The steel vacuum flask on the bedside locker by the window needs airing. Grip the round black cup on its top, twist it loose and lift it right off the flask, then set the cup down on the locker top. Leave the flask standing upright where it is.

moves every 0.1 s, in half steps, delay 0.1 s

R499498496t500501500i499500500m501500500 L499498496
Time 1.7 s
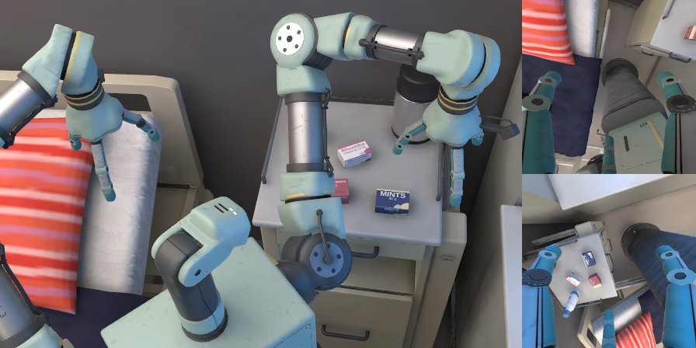C553 R558723419500600500418500443142t500418647i571541647m429541647e499679451 L412709420500600500582500557142t500582647i571459647m429459647e370668366

R500502512500502500500t500505500i496498500m504498500 L512510502501496496500
R503508539500508500500 L534528512502488488500
R507516578500514500500t500504500i496498500m504498500 L565554525502476478500
R509524613500520500500t500503500i497498500m503498500 L591578538502466468500
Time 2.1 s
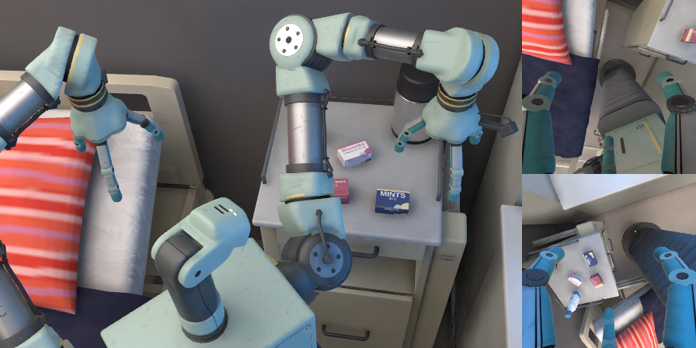C553 R558724424500600500416500446137t500423647i566539647m434539647e498683454 L417713422505600501579496561142t500582647i571459647m429459647e369672370

R509530636500524500500t500503500i497498500m503498500 L610592547503460462500
R509532646502526500500t500499500i499499500m501499500 L619600549503456458500
R511532646502526500500t500508502i488493503m512493503 L621600549505454458500
R512532644502526500500t500502500i500500499m500500499e498560526 L622602545506454456500
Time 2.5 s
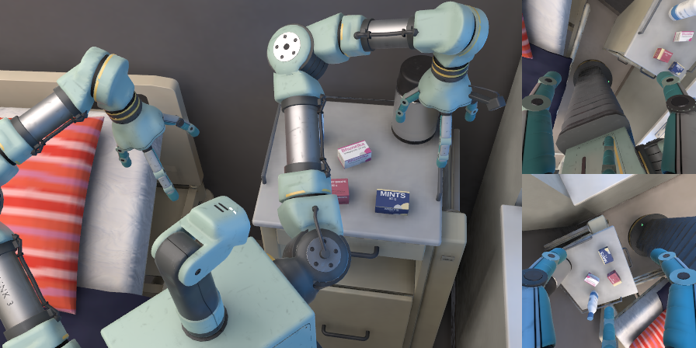C553 R560730448500600499409499458128t500426647i562536648m439536648e497695460 L436729431525597506559480578142t500582647i571459647m429459647e368688383

R512532644502526498500t500507501i491495501m509495501e503550521 L622602545506454456500
R511532646504528499500t500497499i503502499m497502499e509540516 L622602547506454456500
R509532648504528499500t500497499i505503499m495503499e518530511 L623602550504456456500
R511532650504528501500e533530510 L623604554504456456500
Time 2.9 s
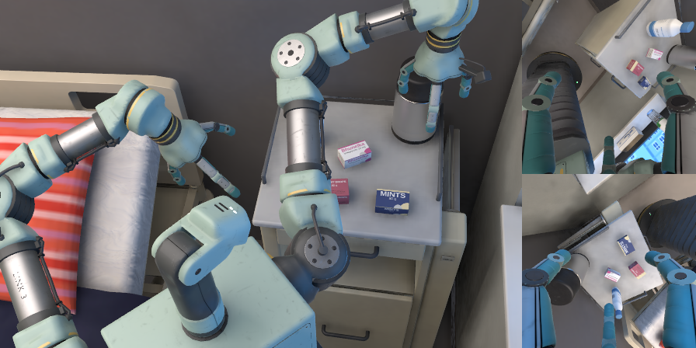C553 R562735472500600499404500473124t500428647i560535648m440535648e498702463 L457746440545588517531467589142t500582647i571459647m429459647e371708394

R511532650502526500500e547530508 L622604556506456456500
R511532650502526500500e568534508 L620604557506454456500e558642540
R510530640502524498500e579530503 L612596554505456460500e564638531
R509526623504522499500e588524497 L599586550504460464500
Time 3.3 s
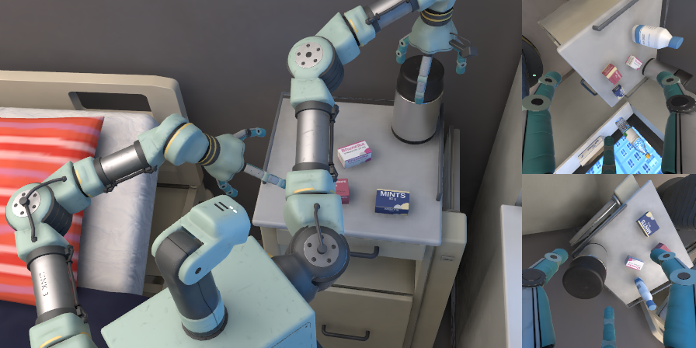C553 R564741497500600498401500487130t500427647i563537647m437537647e508706464 L477763450558575531499462592142t500582647i571459647m429459647e380730401

R507520599504518499500 L580568542505468470500
R504512574504514501500 L559554533506476479500
R500506545504510501500 L537534521504484487500
R499502520
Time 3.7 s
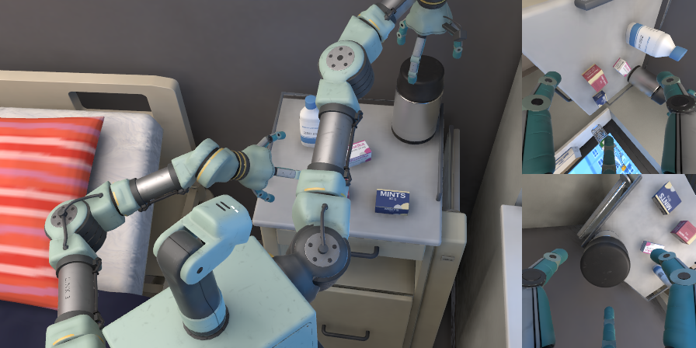C553 R565745512500600499400500496130t500427647i563537647m437537647e521708462 L489773457563566542480462590142t500582647i571459647m429459647e388744403

hold
hold
L499498496
hold
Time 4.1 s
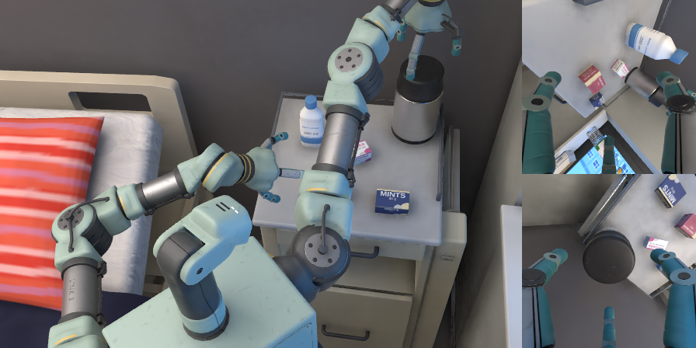C553 R565745514500600500400500497130t500427647i563537647m437537647e522708462 L490774458563565543478462590142t500582647i571459647m429459647e389746403

hold
hold
R499494492
R498492487 L499494494
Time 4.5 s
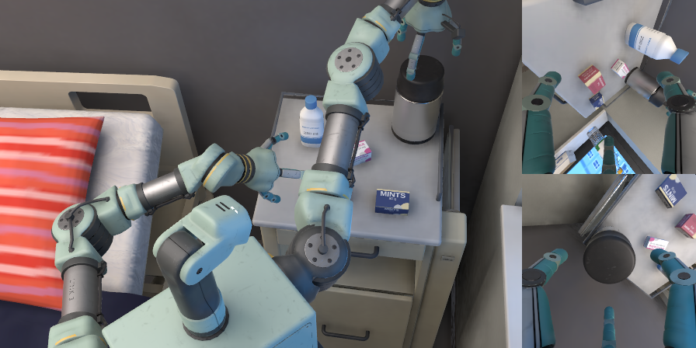C553 R566745514500600500400500497130t500427647i563537647m437537647e522708462 L490774457563565543478462590142t500582647i571459647m429459647e389746403

R496492487 L499494494500500498500
hold
hold
hold
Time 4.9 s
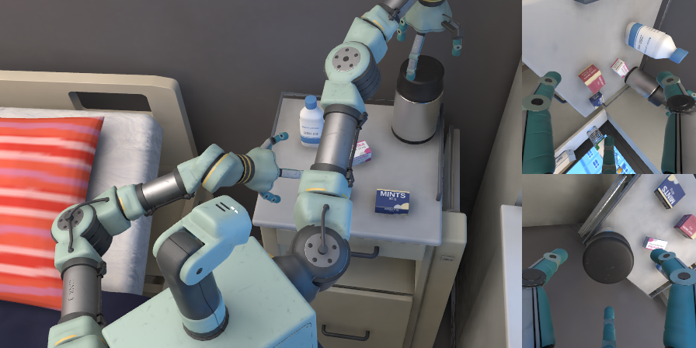C553 R565745513500600500400500497130t500427647i563537647m437537647e521708462 L490774457563564543477462590142t500582647i571459647m429459647e389746403

L501498496
hold
R502502490
R507520485
R512540480t500504500i497498500m503498500
R509560481
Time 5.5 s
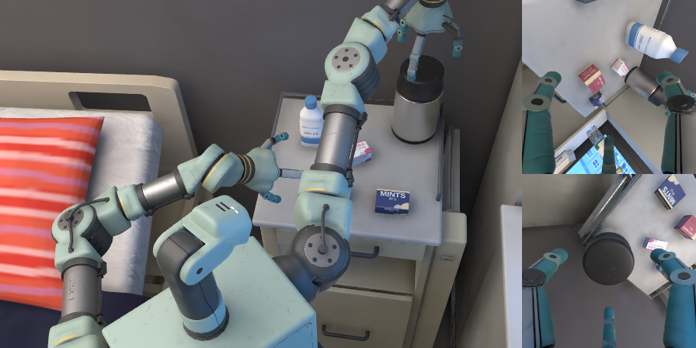C553 R566746512500600500400500497130t500427647i563537647m437537647e520710463 L490774457563564543477462590142t500582647i571459647m429459647e389746403

R507568485498500498500t500505500i497498500m503498500
R502564490i497498500m503498500
R501548494i497498500m503498500
R499526494t500502500i497498500m503498500
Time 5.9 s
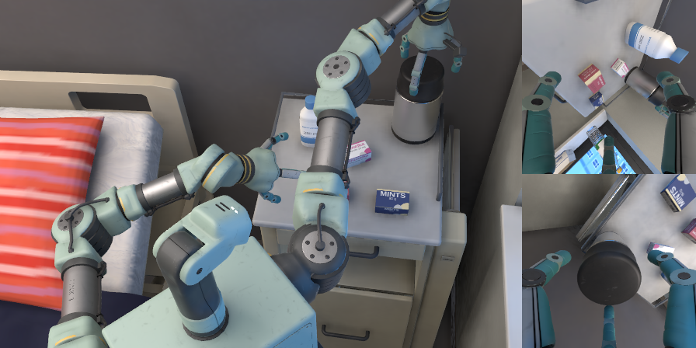C553 R567758511500600500400500497120t500433647i559534647m441534647e516719465 L490774457563564543477462590142t500582647i571459647m429459647e389746403

Ri500500499m500500499
Rt500508501i488493501m512493501
Rt500516501i478487501m523487501
Rt500525499i466481497m536480497
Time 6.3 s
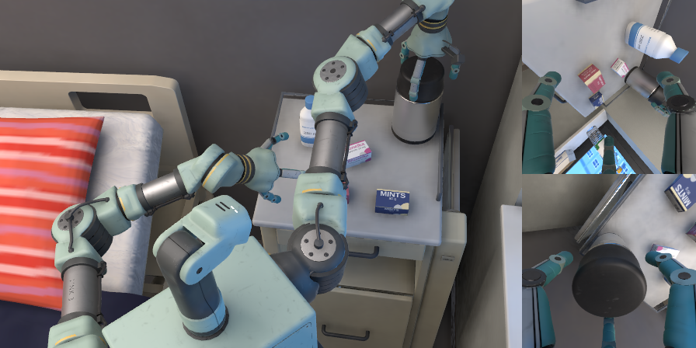C553 R567760511500600500400500497107t500438647i552530647m445531647e516720466 L490774457563564543477462590142t500582647i571459647m429459647e389746403

Rt500526497i464480493m538479493
hold
Ri464481493m538480493
hold
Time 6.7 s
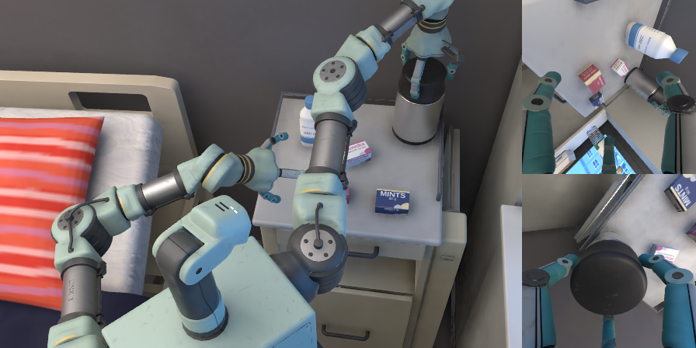C553 R567760511500600500400500497099t500443647i549527648m449529647e516720466 L490774457563564543477462590142t500582647i571459647m429459647e389746403

Rt500524498
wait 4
Re504488499
R499490494
R499466494 L498496498
R490436490 L498496502
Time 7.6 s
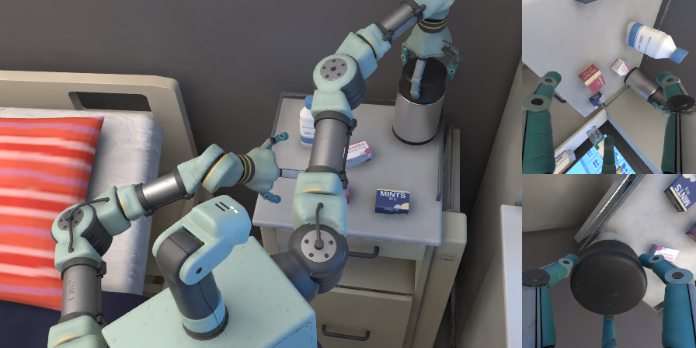C553 R568759510500600499400500497099t500443647i549527648m449529648e515717465 L490774457563564543477462590142t500582647i571459647m429459647e389746403

R456414474i464482493e462436496 L497496506
R418410455 L497496508
R379434437 L495496507
R359460425500500500500 L494496509
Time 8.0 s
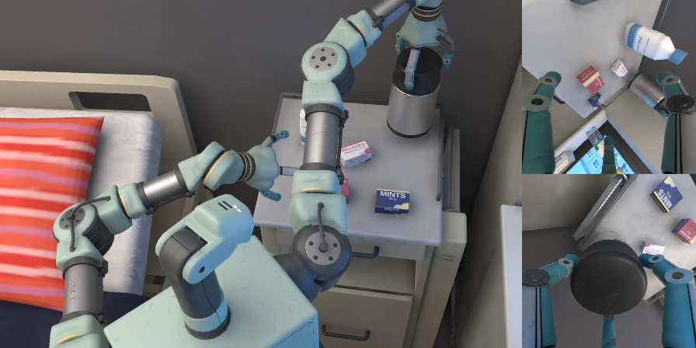C553 R558747506501600500400501497099t500443647i549527648m449529648e502707464 L490774459563564543477462590142t500582647i571459647m429459647e389746403

R350484419 L496496510
R350494417 L498496510
R352498418 L500496510
R352498416i463483493m538481493 L500498510
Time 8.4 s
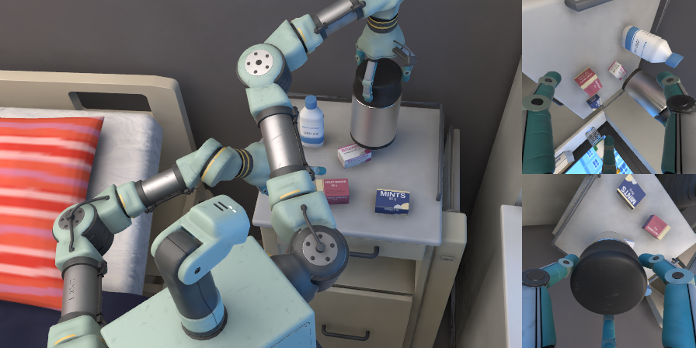C553 R533745493501600501400501497099t500443647i549527648m449529648e473705460 L489774461563564543477462590142t500582647i571459647m429459647e390745403

R353496414 L499496508
R355496412 L497496508
R367494414 L496496510
R382494421 L496496510
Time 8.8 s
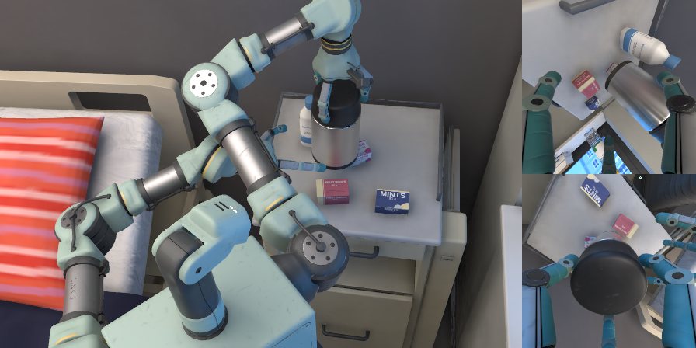C553 R510746480501600501400501497099t500443647i549527648m449529648e449706448 L489774463563564543477462590142t500582647i571459647m429459647e391745403

R402496430 L499498508
R421496442 L499498506t500498500i498501500m502501500
R441496455 L501498504t500493503i490506504m510506504
R457496466 L500496502t500496500i497502500m503502500
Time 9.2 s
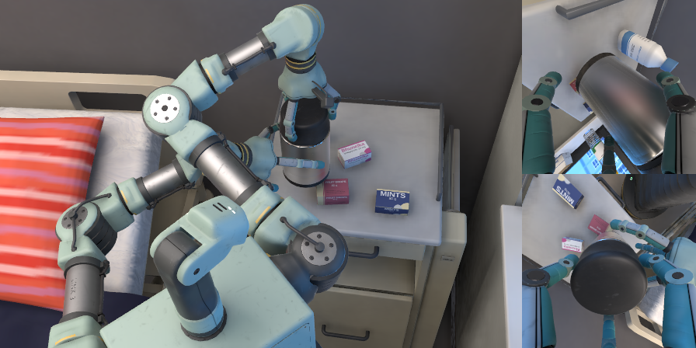C553 R495746470501600500400501497099t500443647i549527648m449529648e436706437 L489774465563564543477462590142t500579647i568461647m432461647e392745403

R473494479 L500496500t500497499i498501499m502501499
Li500500498m500500498
Lt500497499i500500499m502501499
Lt500496500i501499500m503502500
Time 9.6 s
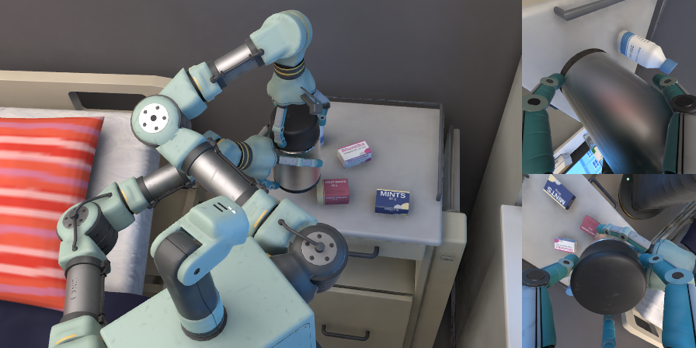C553 R492745468501600500400501497099t500443647i549527648m449529648e433707434 L489774466563564543477462590134t500574647i567461646m437463647e392745403

Lt500496500m504502500
Lt500496500m504502500
Lm504502500
Ri462484492 Lt500498500m504502500
Lt500498500m504502500
Lt500499500m504502500
Lt500503500m504502500
Lt500494501i489507503m509506501
Lt500480502i472516505m524515500
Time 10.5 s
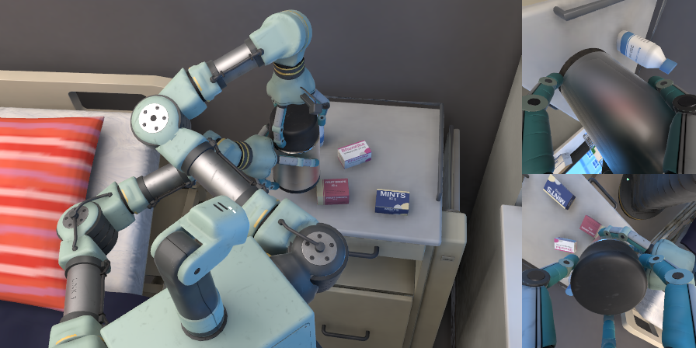C553 R492746468501600500400501497099t500443647i549528648m449529648e433707434 L489774466563564543477462590127t500571646i568461646m444467647e392745404

Lt500467500i457525502m538523495
R499494496500500502500 Lt500466499i457525500m541524493
R501494496 Li460524500m541525493
R501494496 L499498496502500498500i462523500m541527493
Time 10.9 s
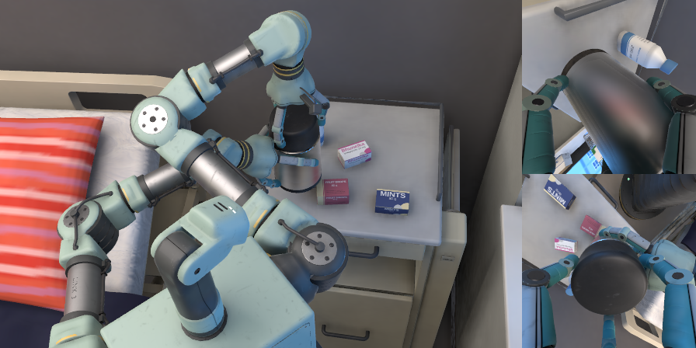C553 R492746468501600500400501497098t500444647i549528648m449529648e433707434 L489774466562566543478463590117t500566647i560465648m446467647e393744404

Lt500469499i464522500m541528492
Lm541529492
hold
Lm540530492
hold
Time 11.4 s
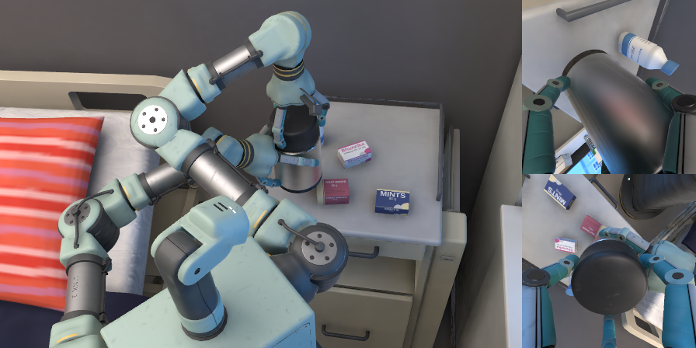C553 R492746467501600500400501497099t500444647i549528648m449529648e433707434 L489774466561567542478463590117t500566647i559465649m446467647e393743404

R500492498497492504500 Li465521499m539530492
R500492498497478504500
R500492498497454504500 Li465521500m538531493
R500492498499428504500m540482493
R500492498499402504500i466480492m543484492 Li468522500
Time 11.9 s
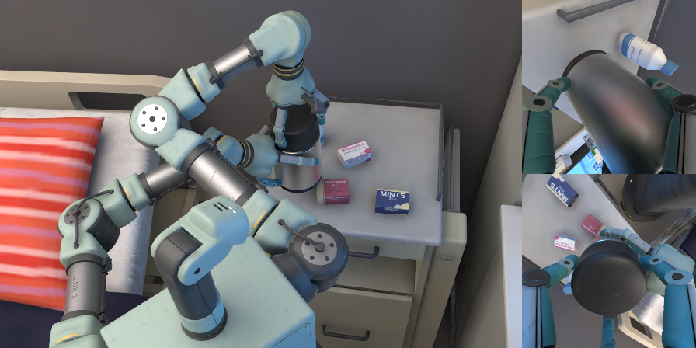C553 R492746468501600500401501484099t500444647i546532648m446526648e433705433 L489774466561567543477463590116t500566647i556464649m443468647e393743404

R501492496497384504500t500522498i468474492m545489492 Lt499469499i472522499m542528492
R501492496498372502500i469472492m546490492
R500492498498368502500m546490492
R500492498499392504500 Lt499469499i472522500m542530492
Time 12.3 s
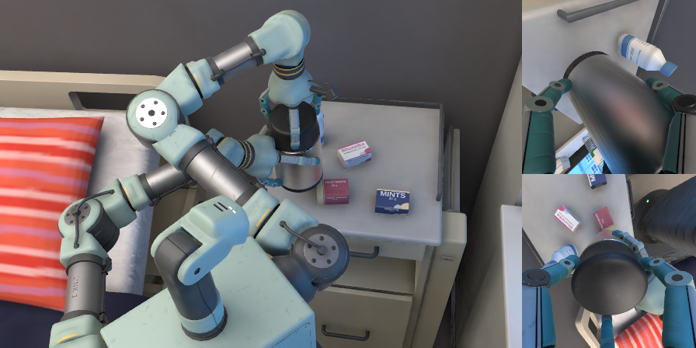C553 R492746468502600500430501429098t500445647i549530648m449528648e433696428 L489774466561567544477462590116t500566647i556465649m443468647e393743404

R500492498497434504500i462477491m540486492 Lt499468499i472521500
R501494496 Lt499469499i473521500
Lt499469499
Lt499469499i474520500
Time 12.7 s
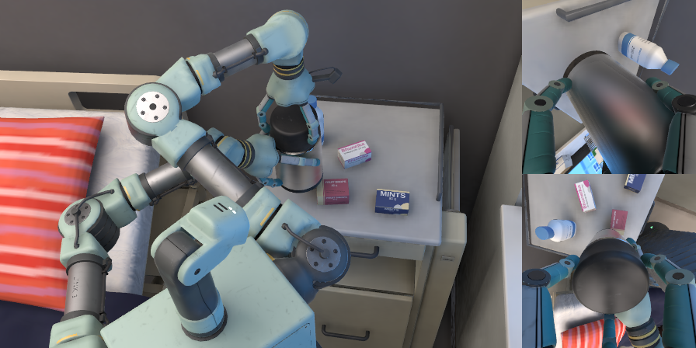C553 R492746468501600501462501408098t500445647i551529648m451530648e434691426 L489774466561567543478462590116t500566647i556465649m443468647e394743404

Lt499469499
Lt499478501i482514502m530521498
Lt500494501i495504501m508507501
Lt500501500i501500500m499500500
Lt500502500i501499501m498499500
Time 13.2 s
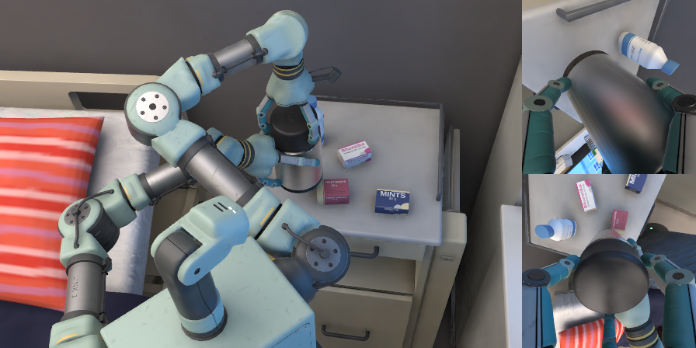C553 R492746468501600501462501408098t500445647i551529648m451529648e434691426 L489774466561566543478462590120t500568647i558464649m442467647e393743404

Lt500503500i502499501m497499500
Lt500504500i503499501m497499500
Lt500507500i507497499m495497500
Ri459479491m537487492 Li509497498m494497500
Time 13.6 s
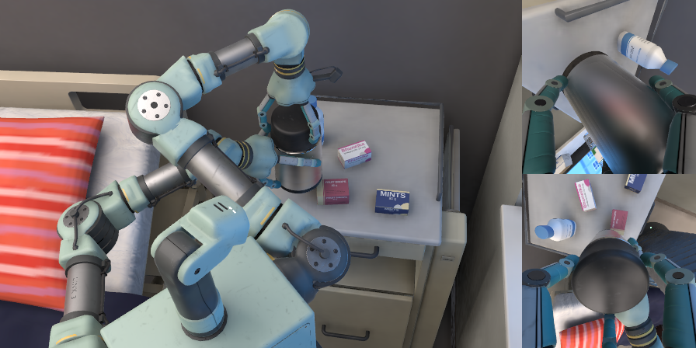C553 R492745468501600500462500408098t500444648i552528648m452529648e435691426 L489774466562565543478462590132t500573647i564461649m437464647e392745404

Li509497497m496498500
Ri460480491 Li505499498m499499500
R504494501 L495496493t500505500i501500499m496498500
R524494512 L481496482m496497500
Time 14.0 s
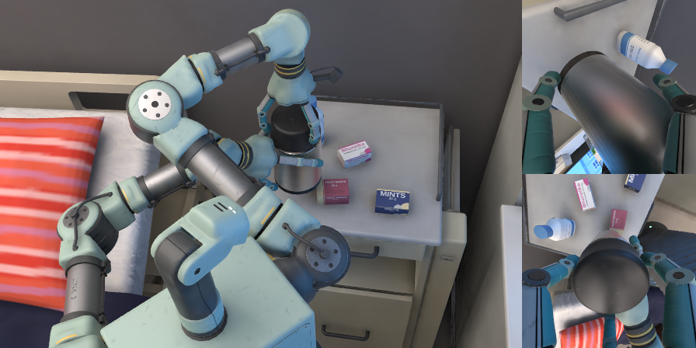C553 R492745468500600500462500408098t500444648i552528648m452530648e435691427 L489774466563565543477462590142t500578647i572459646m432461647e392745404

R548494529500502500500t501522498i457480491m536485493 L461496469t500504500
R581494550500504500500 L439492453
R605494565502506500500 L422486444
R621496574502508498500 L415470439
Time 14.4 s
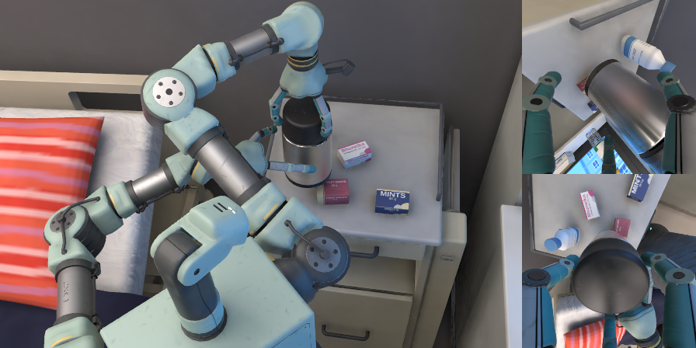C553 R503745475500600499460499408098t500444648i552528648m452530648e445689436 L480773460563564544477462590142t500582647i571459646m429459647e382745401

R629496573502508498500 L417456439
R630494571500508498500 L428446445500500500500
R630494569502506500500t501522498i457481490m535485493 L441444453
R630494569502506500500 L457450464
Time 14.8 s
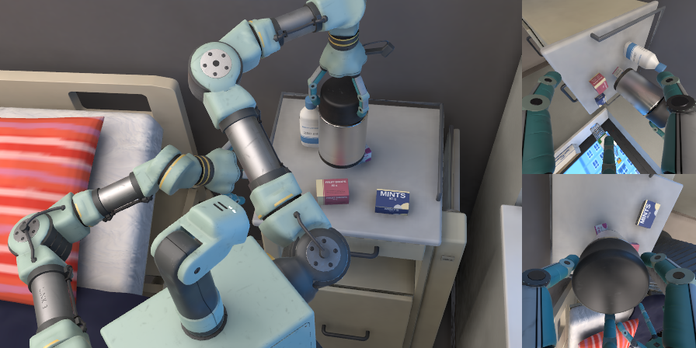C553 R524745488500600499456499410098t500444648i552528648m452530648e465690450 L468766452563564544477461589142t500582647i571459646m429459647e369742396

R630494569502506500500t501521498i456480490 L470462475
R630494571502508498500 L482478485
R630494571502508498500 L491488492
R628498569502508498500t501521498m535485493
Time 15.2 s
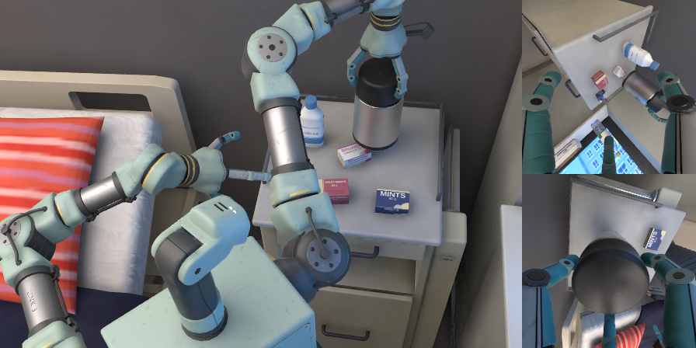C553 R546746501500600499453499412098t500444648i552529648m452529648e490692458 L464761449563564544477462589142t500582647i571459646m429459647e365739394

R619506565502508498500t501521498
R595532551t501521498m534485493
R567556534502506500500t501521498
R535568518t501521498i456480489
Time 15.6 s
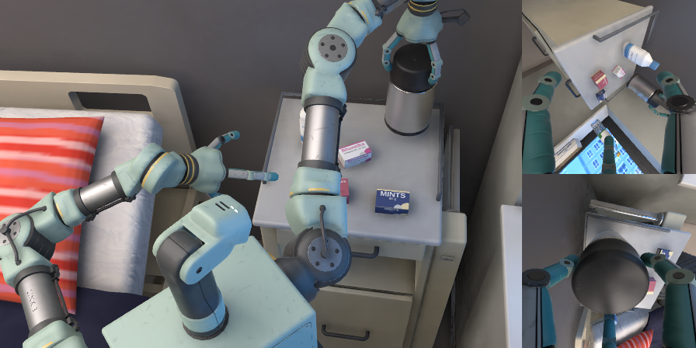C553 R564750510500600499449499414098t500444648i551529648m451529648e513700461 L464761449563565544477462589142t500582647i571459646m429459647e365739394

R513564506502504500500t501521498i455480489
R500552500t501521499i457480490
R497540495502498498500t501521499m535486494
R497524493502482498500t501521499i457479490
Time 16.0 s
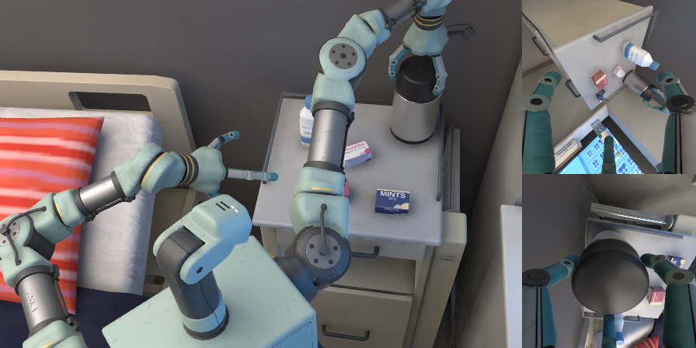C553 R565760512500600500448500414098t500444648i550529648m450528648e514706463 L464761449563564544477462590142t500582647i571459646m429459647e365739394

R501516492500462500500t501521498i458479490m536487494
R505514495500432502500t501522498
R505514497500404502500t501522498m536489494
R505514497500386502500t500524497i465479493m537481493
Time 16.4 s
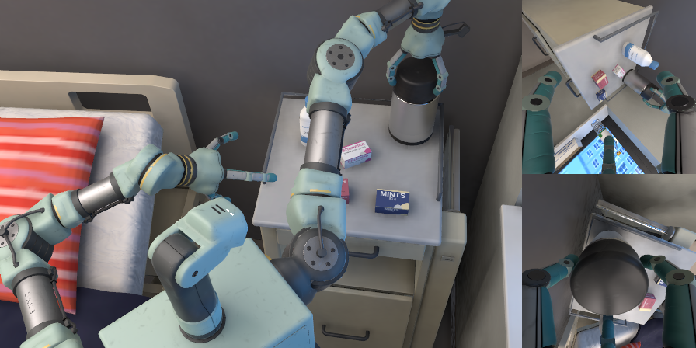C553 R564760512501600500477500403098t500444648i548530647m448527647e514705463 L464761448563564544477462589142t500582647i571459646m429459647e365739394

R503514494500378502500
R503514494500376502500 L500498498
R503514494500378502500
R501514494500390502500
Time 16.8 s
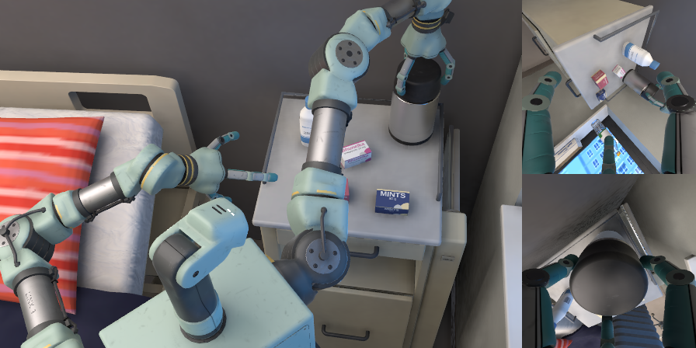C553 R564760512501600501544500410098t500443647i548529647m448526647e516699460 L464761448563564544477462589142t500582647i571459646m429459647e365739394

R501514492500410502500
R503514494498442502500
R503514494498470502500
hold
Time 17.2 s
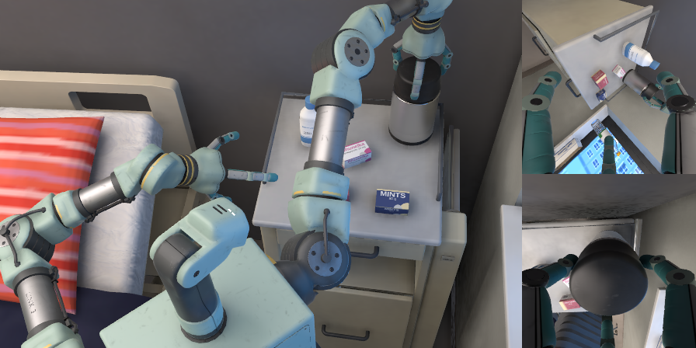C553 R564760511501600501576500435098t500443647i549529647m448525647e517697459 L464761448563564544477462589142t500582647i571459646m429459647e365739394

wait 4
L502498500
hold
hold
hold
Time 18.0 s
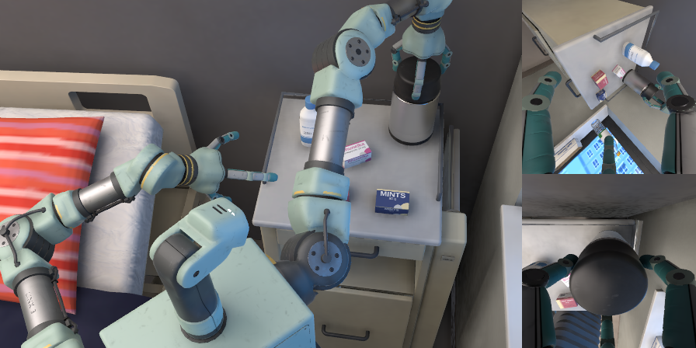C553 R564760511501600501577500436098t500443647i549529647m448525647e517696459 L464761449563564544477462589142t500582647i571459646m429459647e365739394

R501502494
R501494494t500518500i474484497m529487497
R501494494t500506500i491495500m510495500
R501494494t500499500i500501500m499500500
Rt500498500i501501500m498501500
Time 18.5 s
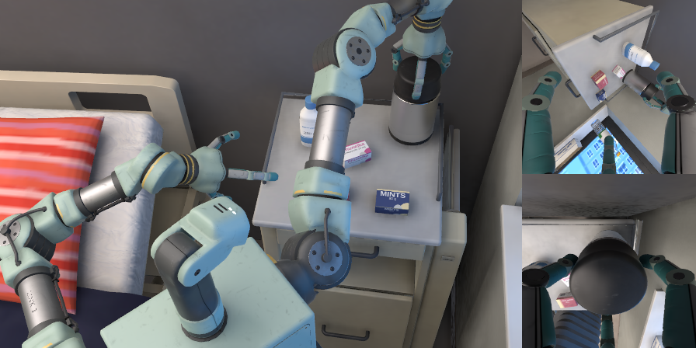C553 R565760512500600500576500436100t500441647i550529647m448526647e517696459 L464761449563565544477462590142t500582647i571459646m429459647e365739394

Rt500497500i502502500m498502500
Rt500497500i503502500m498502500
hold
Rt500498500i501500500m500501500
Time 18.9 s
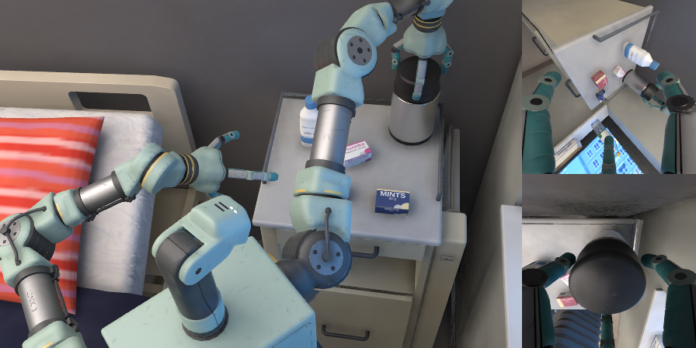C553 R565760511500600500577500436108t500437647i553531647m445528647e517696459 L464761449563564544477462589142t500582647i571459646m429459647e365739394

R499496496500502500500t500496500i504502500m498503500
R497496495500520500500t500495500i505502500m497505500
R497496495500544500500t500497499m497505499
R497498495502580498500i503501499
R497498495502608498500
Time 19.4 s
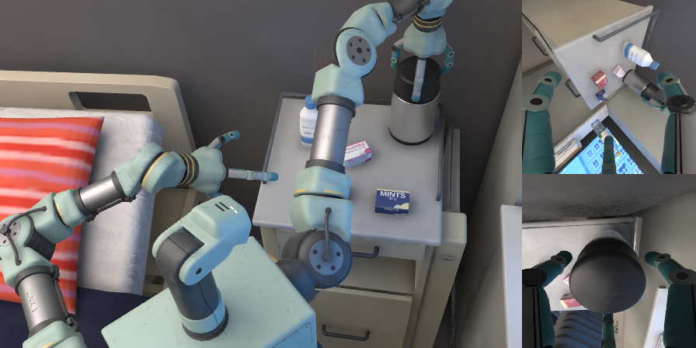C553 R565760511500600500567500426117t500433647i557533647m442532647e516697459 L464761449563564544477462589142t500582647i571459646m429459647e365739394

R497498495500626498500
R499496496500632500500
R499496496500632500500
R501496496500632500500
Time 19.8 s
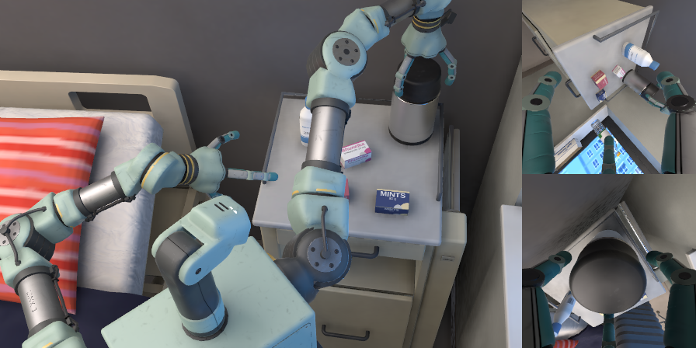C553 R564760511500600500503500400118t500433646i558533646m442533647e513702462 L464761449563564544477462590142t500582647i571459646m429459647e365739394

R499498496500634500500
R499498496500634500500
R499498496502634500500
R499496496502634500500
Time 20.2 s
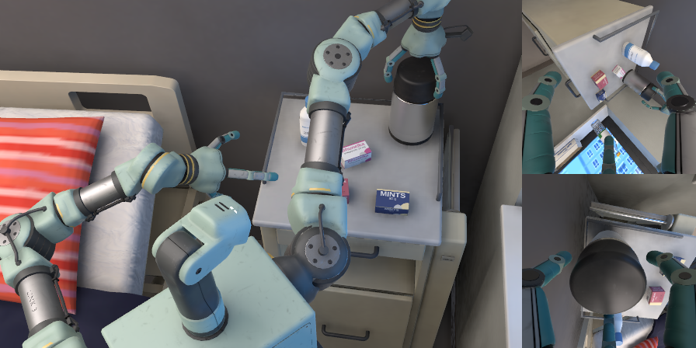C553 R564760511500600499433500426118t500433646i558533646m442533647e512709464 L464761449563564544477462590142t500582647i571459646m429459647e365739394

R499496496500634500500
R499496494500634500500
R499498494500634500500
R501498496500634500500
